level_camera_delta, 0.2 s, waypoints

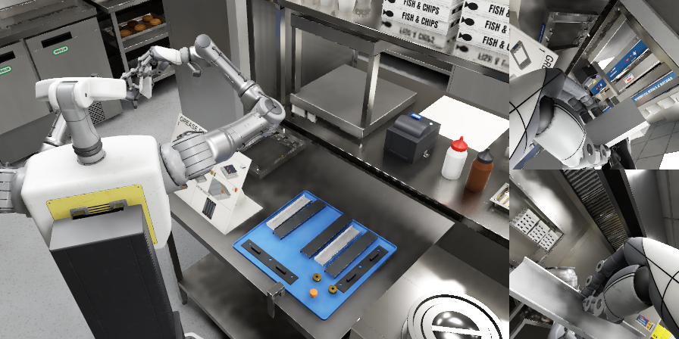R -434 774 1461, -79 62 -7, -60 -79 -14, 0, tips 17 44 134, 26 58 135, 7 57 135, -11 45 61. L -445 802 1505, 77 -63 10, -61 -78 -12, 38, tips 14 -23 134, 26 -77 135, 7 -77 135, -11 -47 60. Base. Camera 2113, -3 65 76, 100 5 0

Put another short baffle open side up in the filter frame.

R500500500500500500501t501515494i499495499m499492497r500501499 L500500500500500500501t500500500i500499500m500499500r500501500 B500500500
